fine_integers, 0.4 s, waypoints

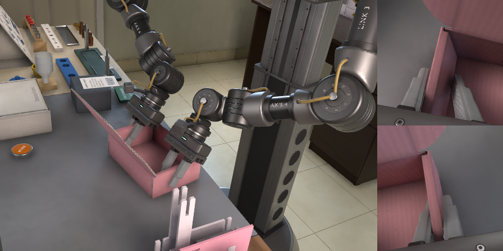R 449 -106 28, 60 -3 -80, -3 -100 2, 9. L 457 94 35, 58 2 -82, -1 -100 -3, 33. Base. Camera 962 665 668, -59 -61 -53, -76 65 10
44907,-10580,2773,29544,-426,9865,902,45678,9379,3530,-29718,347,-9442,3296,0,0,0

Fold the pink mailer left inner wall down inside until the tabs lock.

44931,-10470,2676,29469,-374,9831,0,45634,10645,3043,-29312,229,-9727,1899,1,0,0
